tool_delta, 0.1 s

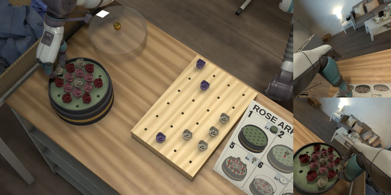R -329 1305 780, 0 100 0, -50 -1 -87, 15, tips 21 35 153, 23 84 154, 9 56 79. L 387 1146 290, 0 100 0, 30 0 95, 119, tips 21 13 152, 30 -130 154, 6 -130 154. Camera 1441, -2 89 45, 100 3 0

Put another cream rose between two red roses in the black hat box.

R500500499500500500502t500499500i500502500m500499501 L500500500
